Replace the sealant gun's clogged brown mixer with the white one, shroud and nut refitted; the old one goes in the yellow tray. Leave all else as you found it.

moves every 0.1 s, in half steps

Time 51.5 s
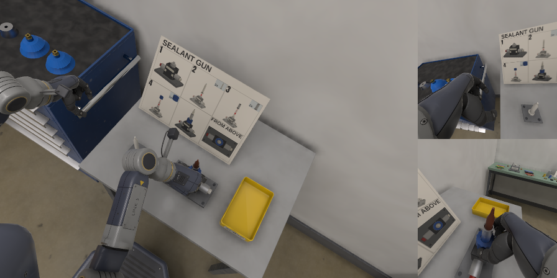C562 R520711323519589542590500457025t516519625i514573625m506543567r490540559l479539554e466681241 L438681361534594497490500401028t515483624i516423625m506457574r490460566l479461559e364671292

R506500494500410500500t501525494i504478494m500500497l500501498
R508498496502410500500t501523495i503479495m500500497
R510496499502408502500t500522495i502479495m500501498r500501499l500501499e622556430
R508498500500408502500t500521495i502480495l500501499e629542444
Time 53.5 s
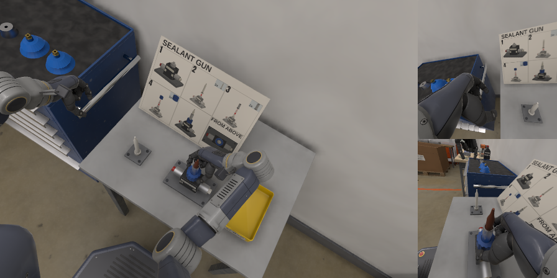C562 R520711324460588475447500585031t514515625i514577625m506545562r490543556l478542551e508683261 L438681361534594497490500401028t515483624i516423625m506457574r490460566l479461559e364671292

R502500498i500506500m500499506r500499502
R500500498t501497500i501504500r500498506l501498505
Rm500500506r500499504l501499504
R500500496500522500500m500500506r500499507
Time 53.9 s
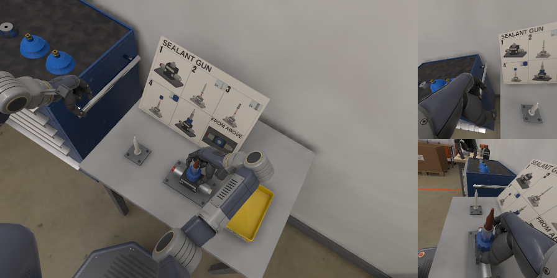C562 R520711324459588476449500586037t515511625i515582625m506544569r490541561l479540555e508683261 L438681361534594497490500401028t515483624i516423625m506457574r490460566l479461559e364671292

R503502492500564500500r500499505l501499503
R503500488502592500500m500500504e438550410
R503500486502600498500l500499503
R501500488500596500500r500500501
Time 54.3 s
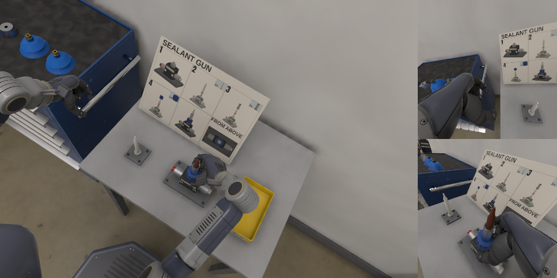C562 R521711323454589506515501599037t515511625i515582625m506544574r490540565l479538558e497692242 L438681361534594497490500401028t515483624i516423625m506457574r490460566l479461559e364671292

R501498490500586500500t500501500
R500498492500578500500l500501501
R498500494500576502500
R496500494502574502500
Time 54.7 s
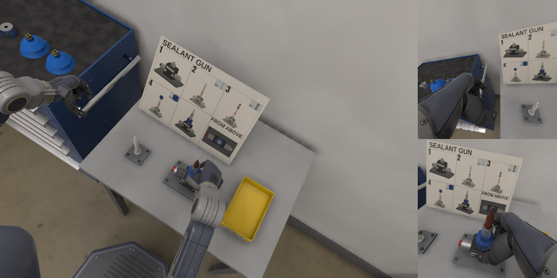C562 R521711323466589531568501573036t515512625i515582625m506544574r490540566l478539559e500697220 L438681361534594497490500401028t515483624i516423625m506457574r490460566l479461559e364671293

R494498494502576500500
R496498494500584500500e479498509
R496500494500590502500
R492502497500596502500
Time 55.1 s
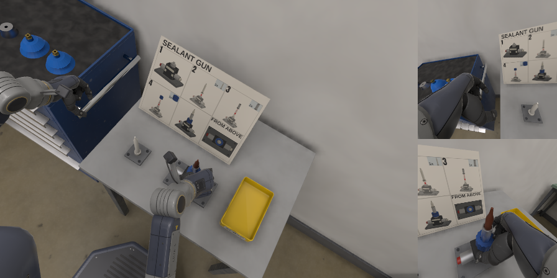C562 R521711323491588547598500518036t515512625i515582625m506544574r490540566l478539560e497697219 L438681361534594497490500401028t515483624i516423625m506457574r490460566l479461559e364671292

R492502497498602500500e393466583
R492500498498602500500e390448599
R492500498498602500500e403430610
R492500500498604500500e427416623
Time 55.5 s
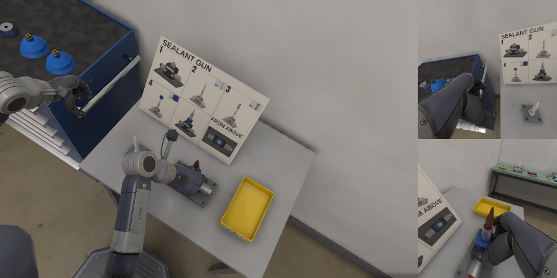C562 R520711323526588539583500444036t515512625i515582625m506544574r490540566l478539560e475687239 L438681361534594497490500401028t515483624i516423625m506457574r490460566l479461559e364671292

R492498502500602502500t500503500i500496500e460408629
R496498504500600502500t500511500i500488500e496404632
R498498504500594500500t500511500
R500496502500558500500t500504499i500496499
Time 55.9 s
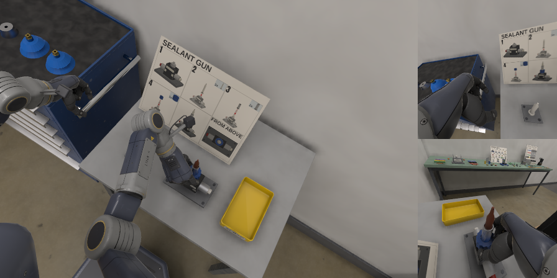C562 R520711323546588512527500404027t514518625i515575626m506544574r490540566l478539560e473667266 L438681361534594497490500401028t515483624i516423625m506457574r490460566l479461559e364671293

Rt502513497i502488497m500500497r500500498l501500498
R500498494t503524494i503476494r500500497
R500498494502490500500t504530491i504470491m500500497l501500497
R502498492500460500500i503472492m500500497r500500497
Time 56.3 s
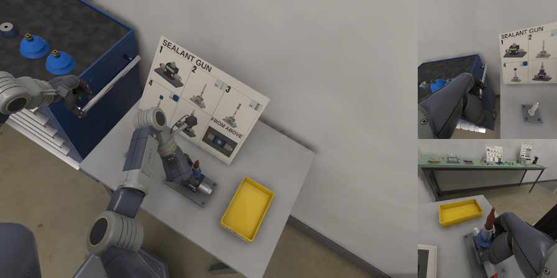C562 R520711323545588515531500405025t515519624i516573625m506544571r490540563l479539557e474665268 L438681361534594497490500401028t515483624i516423625m506457574r490460566l479461559e364671292

R503498490500426500500t504533490i504470490m500500497r500500497l501500498
R505498490500412500500m500500497l500500498e485578389
R505498490500410500500t502531491i503471491m500500497r500500497l500500498e505574389
R507498492500410500500
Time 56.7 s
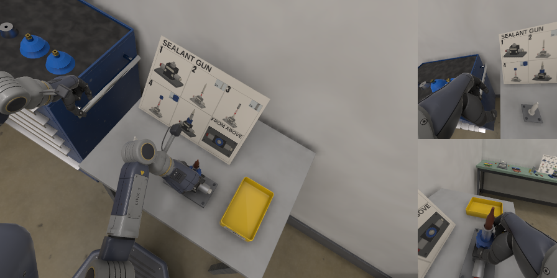C562 R520711323526589539583501444025t516519624i516573625m506544567r490540560l479539555e471682246 L438681361534594497490500401028t515483624i516423625m506457574r490460566l479461559e364671292

R510498493500410500500t502529492i502473492m500500497r500501497l500501498
R508498494500410500500t502528493i504475493m500500497l500501498
R508498496502410500500t501526493i503476494r500501498l500501498
R508498498502410500500t501525494i502477494m500501498r499501498l500501498
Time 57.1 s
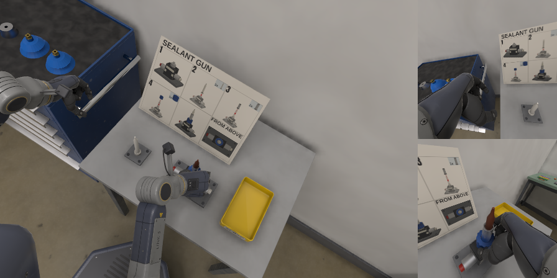C562 R521711323496588546600500509025t516519624i515574625m506544564r490541558l478541552e487694225 L438681361534594497490500401028t515483624i516423625m506457574r490460566l479461559e364671293

R508498500500410500500t501524494i502477494m500501498
R508500500500414500500t501523494i503478494r499501499l500501499
R506500500500418502500t501523495i503478495r500502499
R506500500500420502500e505500514
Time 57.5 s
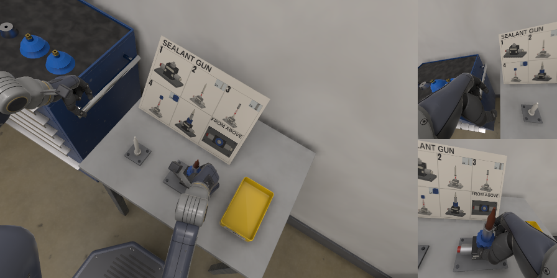C562 R521711323469589534574500567025t516519624i515574625m506545562r490543556l478542551e500697217 L438681361534594497490500401028t515483624i516423625m506457574r490460566l479461559e364671292

R506500502500422502500t501524494i503476494e495498542
R506500502500420502500
R504500504500416502500
R502500506500414504500
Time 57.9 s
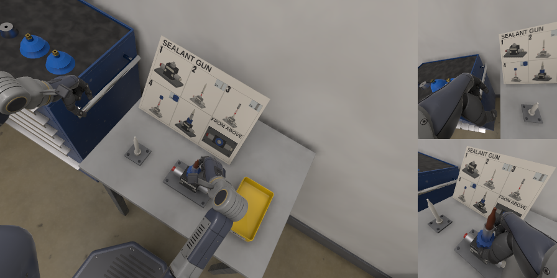C562 R521711324455589509521500598025t516520624i515574625m506545562r490543556l478542551e498695232 L438681361534594497490500401028t515483624i516423625m506457574r490460566l479461559e364671292

R502500506500412502500
R500498506500410500500
R498498506500410500500
R500498504500428500500t501513498i502487498
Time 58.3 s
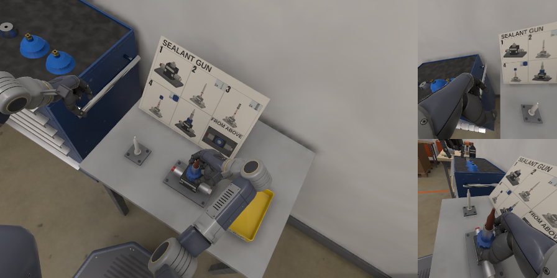C562 R521711324458588479456500590025t516519624i515573625m506545562r490543556l478542551e506686256 L438681361534594497490500401028t515483624i516423625m506457574r490460566l479461559e364671292

R502498500500464500500t500502500i500499500
Rt500499500i500502500
Rt499498500i499503500
Rt500497500i500504500
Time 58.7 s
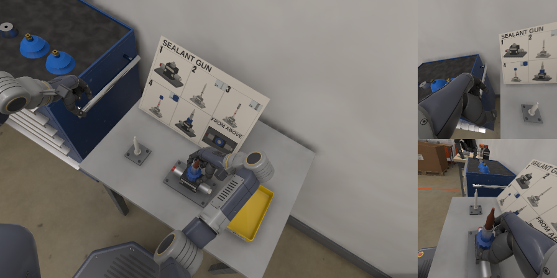C562 R521711324460588475448500585029t516517625i515577625m506545562r490543556l478542551e509684260 L438681361534594497490500401028t515483624i516423625m506457574r490460566l479461559e364671292

Rt499493500i500507500m500499502r500499502l500499501
Rt499495500m500499507r500498504l501498503
Ri500503500m500499508r500497505l501498506
R500498498500504500500m500499507r500498506l501498504
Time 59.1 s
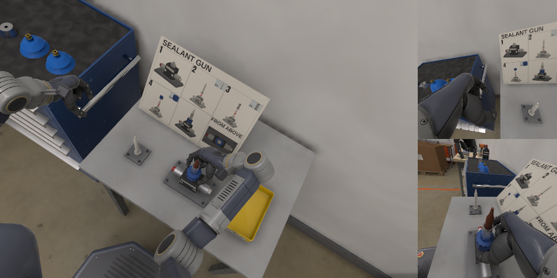C562 R521711324460588475448500585037t515512625i515583625m506544568r490541559l479540554e509684260 L438681361534594497490500401028t515483624i516423625m506457574r490460566l479461559e364671292

R500498496500534500500m500500505r500500504l500500502
R500500492500574500500r500501504l500500502
R499500488500596500500m500500502r500500502e440550400
R501500486500600500500r500500502e451544383
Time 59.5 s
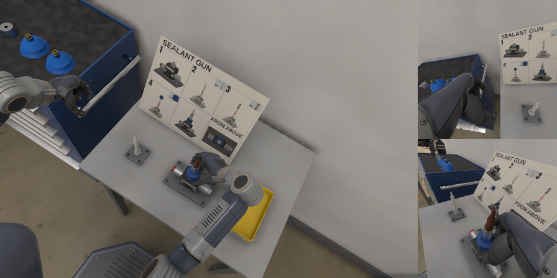C562 R521711324453588500502501600037t515511625i515582625m506544573r490541565l478539558e501691246 L438681361534594497490500401028t515483624i516423625m506457574r490460566l479461559e364671292

R501500488500592500500m500500501l500500502e476536379
R501498490502582500500r500500501e501524390
R500498492502578502500
R498500494500576502500l501500501
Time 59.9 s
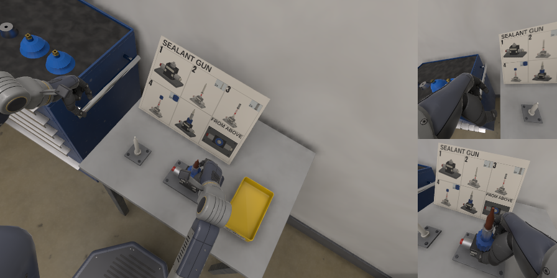C562 R521711323463588528561501579037t515511625i515582625m506544574r490541566l478539559e500697222 L438681361534594497490500401028t515483624i516423625m506457574r490460566l479461559e364671292

R496500494500574502500
R494498494500578500500
R494500494500586500500e471498518
R494500496500592500500
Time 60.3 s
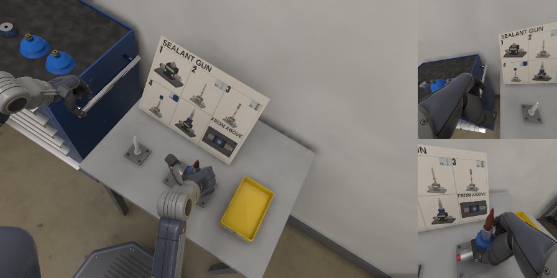C562 R521711323482588543593500538037t515511625i515582625m506544574r490541566l479539560e500697218 L438681361534594497490500401028t515483624i516423625m506457574r490460566l479461559e364671292

R492502497500596500500
R492500497498600500500 L500498498
R492500497498602502500
R492500500498602502500e413430614
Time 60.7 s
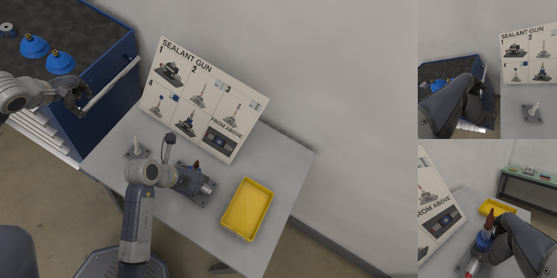C562 R520711323520588543590501456037t515511625i515582625m506544574r490541566l479539560e481691235 L438681361534594497490500401028t515483624i516423625m506457574r490460566l479461559e364671293

R492500502498602500500e433416622
R494498502498602500500t500506500i500493500
R498498502500602500500t500511500i500488500e492396631
R498496504500584500500t500511500
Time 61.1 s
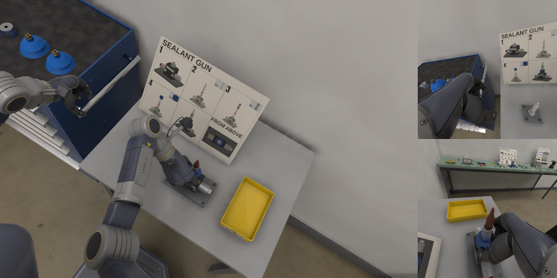C562 R520711323544588516535500406027t514517625i515575626m506544574r490541566l479539560e472671262 L438681361534594497490500401028t515483624i516423625m506457574r490460566l479461559e364671293

R498496502500542500500t501504499i501495499
R500498496t502513497i502484496m500500498r500500498l500500498
R500498494502498502500t503524494i504473492m500500497r500500497
R500498494502484502500t503529492i504470491m500500497l501500497
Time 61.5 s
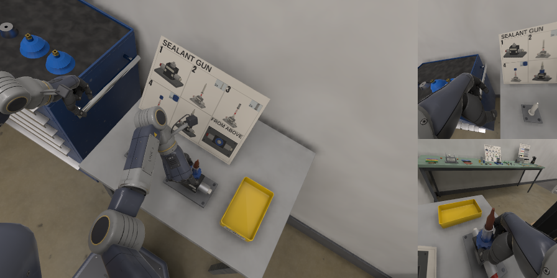C562 R520711323545588513527500404025t515518624i515573625m507544572r490541564l479539558e474665269 L438681361534594497490500401028t515483624i516423625m506457574r490460566l479461559e364671292

R500498494500450500500t503532491i504469490m500500497r500500497l501500497e472544440
R503498492500420500500m500500497r500500497
R503498490500410500500m500500497l500500498
R505498492500410500500t502530491i504471491m500500497r500500497l500500498
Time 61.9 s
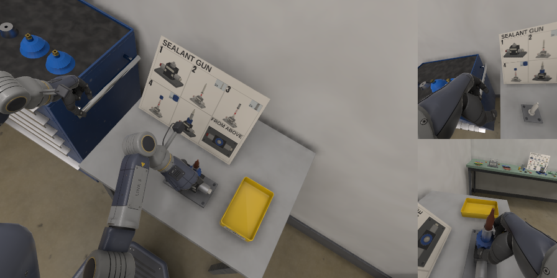C562 R520711323533589532569500428025t516519624i514573625m507544569r490540561l479539555e471679250 L438681361534594497490500401028t515483624i516423625m506457574r490460566l479461559e364671292

R506498494500410500500t501529492i504472492m500500497l500500498
R506498494502408500500t501527493i504474493m500500497r500501497l500501498
R508500496502408500500t501525493i505475493m500500497l500501498
R508500498500408500500t500524494i504476494m500500497r500501498l500501498
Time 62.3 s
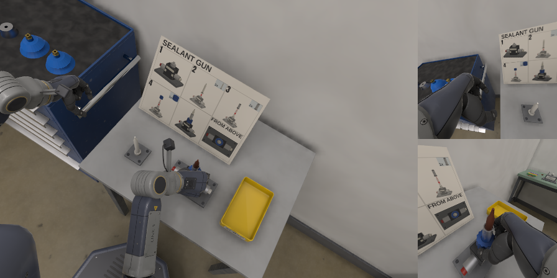C562 R520711323501588547600501496025t516519624i515573625m507544565r490541558l479540552e484693229 L438681361534594497490500401028t515483624i516423625m506457574r490460566l479461559e364671293

R508498498500408500500t500523494i503477494m500501498r499501498
R506498500500410500500i502477494l500501499
R506500502500414500500r499501499
R506500502502418502500
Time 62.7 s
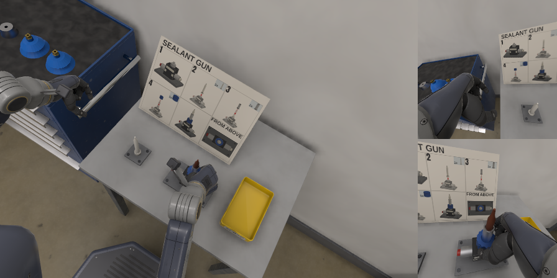C562 R521711323472589537581501559025t515519624i514574625m507545563r490542556l478541551e500697218 L438681361534594497490500401028t515483624i516423625m506457574r490460566l479461559e364671293

R504500500502420502500e505498520
R504500502500422502500e499496548
R504500504500418502500i504476494r500501500
R502500504502414500500
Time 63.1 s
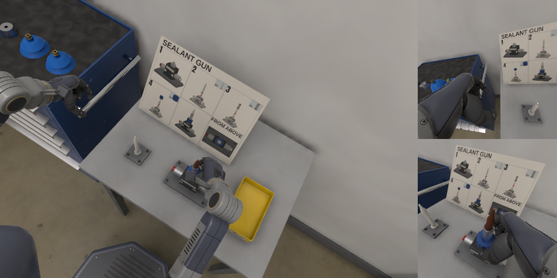C562 R521711324455588514532501595025t515519624i515574625m507545563r490542556l478541551e499696228 L438681361534594497490500401028t515483624i516423625m506457574r490460566l479461559e364671292

R500500506502412500500t502524494i504475493
R500498506500412500500
R498498506500410500500
R496498506502410500500t502523495i503477494
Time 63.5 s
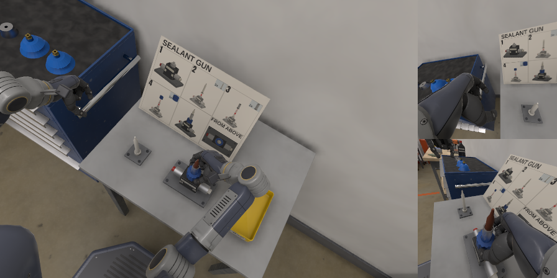C562 R521711324454588487473501596025t514519624i516573625m507545563r490543556l478541551e505689252 L438681361534594497490500401028t515483624i516423625m506457574r490460566l479461559e364671292

R498498502502438500500t501511498i501490498
Rt499500500i500501500
Rt499499500i499502500
R500498496500500500500t499498500i500503500
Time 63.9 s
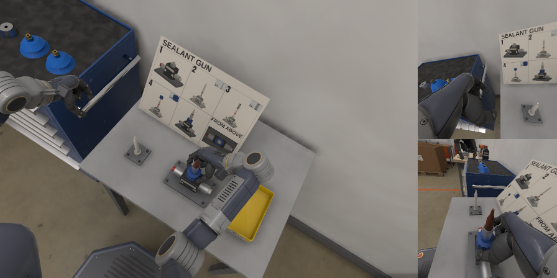C562 R520710324460588476448500585028t515516624i516575625m507545563r490543556l478541551e510684259 L438681361534594497490500401028t515483624i516423625m506457574r490460566l479461559e364671292

Rt500497500i500504500
Rt500494500i500507500m500499504r500498502l500499502
Rt501496500i500505500m500500506r500499504l500499503
Rm500500506r500497505l501497504
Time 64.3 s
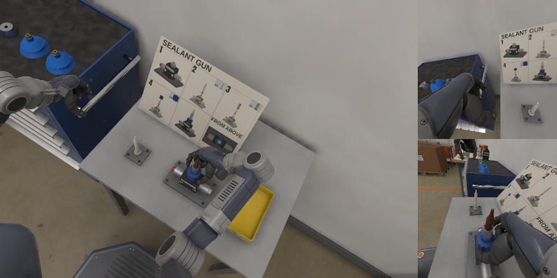C562 R521710324460588475448500585036t515512624i516581625m507544567r490541559l478540553e510684259 L438681361534594497490500401028t515483624i516423625m506457574r490460566l479461559e364671292

R502498498500508500500i500501500m500500506r500499506l501499505
R504498494500542500500m500499505
R503500490500580498500m500499504r500501503l500500503
R501502488500598498500r500500502
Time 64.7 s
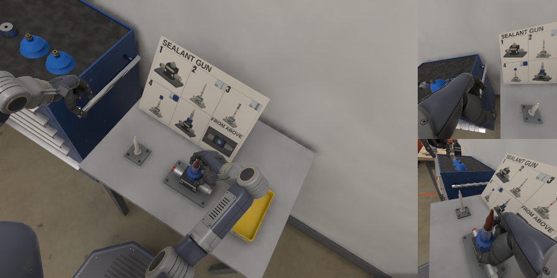C562 R521711324454588493487501599036t515511624i516582625m507543573r490541564l478539558e505689251 L438681361534594497490500401028t515483624i516423625m506457574r490460566l479461559e364671292

R501500488502598500500r500500502l500500502
R501498488502592500500
R499498490500584500500
R498500494500580502500
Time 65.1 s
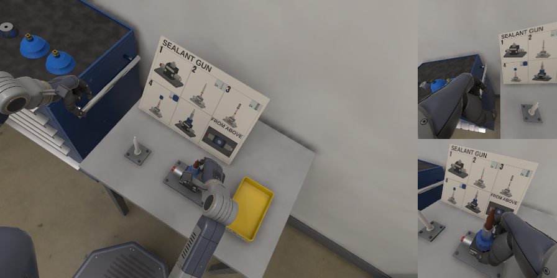C562 R521711323461589523552501585036t515511624i516582625m507543574r490540566l478539560e500697225 L438681361534594497490500401028t515483624i516423625m506457574r490460566l479461559e364671292

R498500494502578502500
R496498494502578500500
R494498494500582500500
R494500494500588502500e470498532
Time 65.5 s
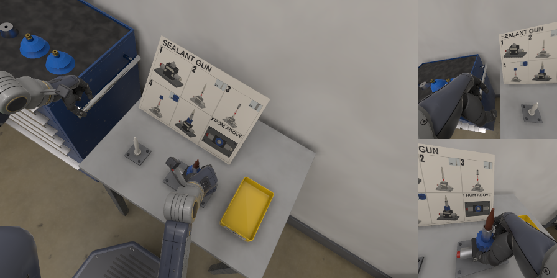C562 R521710323481588543592500540036t515511624i516582625m507543574r490540566l478539560e503697217 L438681361534594497490500401028t515483624i516423625m506457574r490460566l479461559e364671292

R494500496500594500500
R492500497500600500500
R492500497500602500500
R492500498498602502500
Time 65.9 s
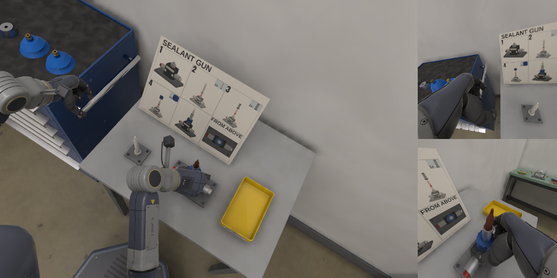C562 R520710323516588545595500467036t515511624i516582625m507543574r490540566l478539560e489694232 L438681361534594497490500401028t515483624i516423625m506457574r490460566l479461559e364671293

R494500500498602502500
R494500502498602502500t500502500i500498500e437416622
R498500502500602500500t500510500i500490500e444392628
R498498502500600500500t500512500i500488500e466372628
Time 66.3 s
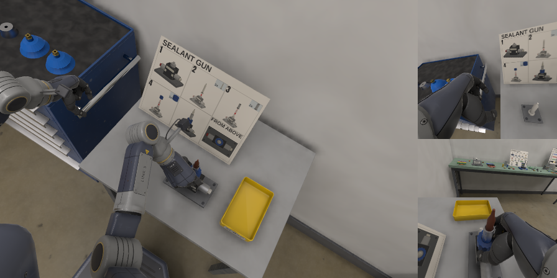C562 R520711323543588521544500410029t515516624i515577625m507543574r490540566l478539560e474676258 L438681361534594497490500401028t515483624i516423625m506457574r490460566l479461559e364671293

R494496502500568502500t500505500i500496500
R496496500t501513498i501490498m500500498r500500498l501500498e504460538
Rt502522494i502476493m500500497r500500497
R498498494500496500500t503528492i503471491m500500497l501500497
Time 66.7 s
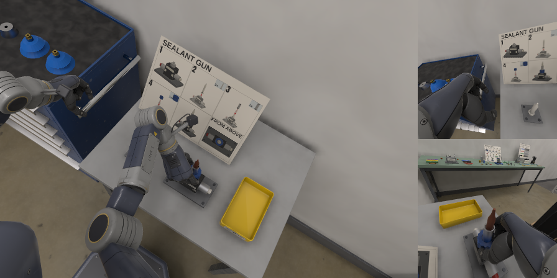C562 R520711324546588512525500403024t515519624i515574625m507543572r490540564l479539558e473664269 L438681361534594497490500401028t515483624i516423625m506457574r490460566l479461559e364671292

R500498492500472500500m500500497r500500497
R499498490500436500500t503531491i504469490m500500497r500500497l501500497
R501498490500414500500t502531491m500500497
R503498490500408500500t500530491i504471491m500500497r500500497l500500498e497580386
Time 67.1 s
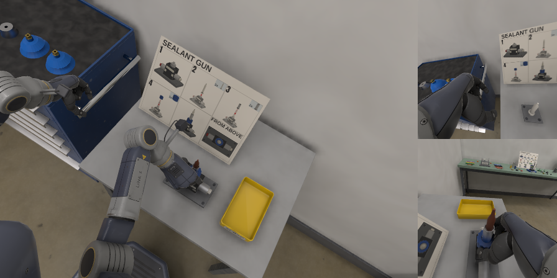C562 R520711323537588528561500421024t517519624i514573625m507543568r490540561l479539555e469675254 L438681361534594497490500401028t515483624i516423625m506457574r490460566l479461559e364671292

R505498492500408500500t499529492i505473492m500500497l500500498
R505498492500408500500t498528492i504475493m500500497r500501497l500500498
R506498494500408500500t498526493i504476494m500500497l500501498
R508498496500408500500i503477494m500501498r500501498
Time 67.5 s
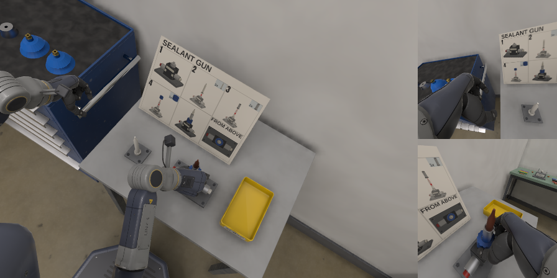C562 R521711323510588546597500477024t517519624i515573625m507543565r490541558l479540553e478690232 L438681361534594497490500401028t515483624i516423625m506457574r490460566l479461559e364671293

R508498496500408500500t498524494m500501498r500501498l500501499
R508498498500408498500i503478494m500501499l500501499
R508498498500410498500m500501499r500501499
R508498498500412500500r499501499l500501499
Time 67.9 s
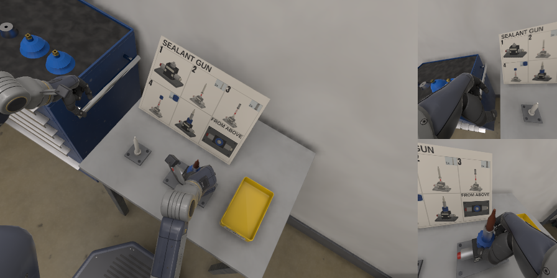C562 R521711324476589539586501551025t516519624i516573625m507545563r490542556l478541551e497697219 L438681361534594497490500401028t515483624i516423625m506457574r490460566l479461559e364671293

R508498500502416500500e524502503
R506498500502420500500e508498530
R506500500502420500500e498494560
R506500504502416500500t500525494i503476494r500501500
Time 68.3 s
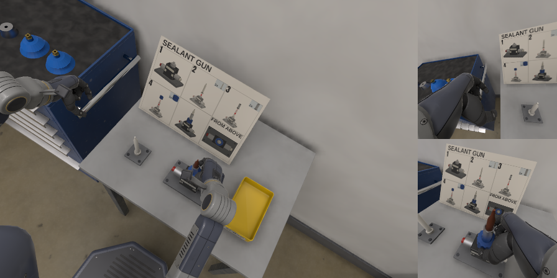C562 R521710324459588522549501587025t515519624i516573625m507545563r490542556l478542551e499697225 L438681361534594497490500401028t515483624i516423625m506457574r490460566l479461559e364671292

R506498504502412500500
R504498504502410500500
R502498506502408500500
R500498506502408500500
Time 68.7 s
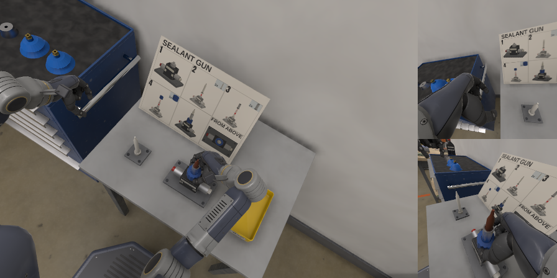C562 R520710324454588487475501597025t515519624i518573625m507545563r490543556l478542551e502690250 L438681361534594497490500401028t515483624i516423625m506457574r490460566l479461559e364671293

R500498504502418500500t500519496i500483496
R502496500502452500500t500506499i500495499
Rt500499500i500501500
R504498498502498498500t500498500i501502500
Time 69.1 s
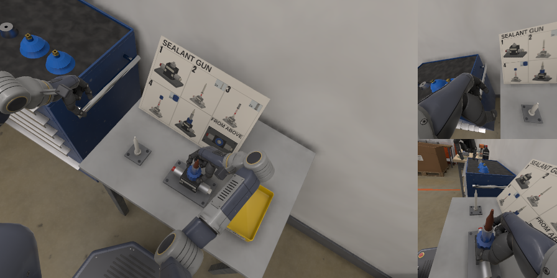C562 R521710324460588475448500585028t515517624i518574626m507545563r490543556l478542551e509684260 L438681361534594497490500401028t515483624i516423625m506457574r490460566l479461559e364671292

Rt500497500i501503500
Rt500495500i500504500m500500501
Rt500494500i499507500m500499505r500500503l500499501
Rt500496500i498505500m500499506r500499504l501498505
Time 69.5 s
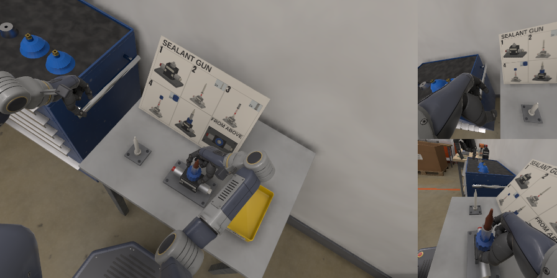C562 R521710324460588475448500585034t515513625i518579626m507545564r490543556l478541551e510684260 L438681361534594497490500401028t515483624i516423625m506457574r490460566l479461559e364671292

Rt500499500i498503500m500500506r500498507l500498504
Rt500502500i498499500m500500506r500499504l501498504
Rm500499505r500500503l501498503
R500492496502514500500m500499504r500500502l501499503
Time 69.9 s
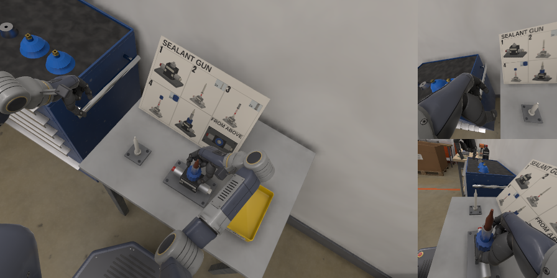C562 R521710324460588476449500586034t515513624i515581626m507544573r490542563l479538557e510684260 L438681361534594497490500401028t515483624i516423625m506457574r490460566l479461559e364671292

R500474494502548496500r500500502
R499458490502578492500t500506500i500494500r500499503l500501502
R499450486502588492500t500511500i500488500r500499502l500501502
R499456488504574494500t500504500i500495500e460526438
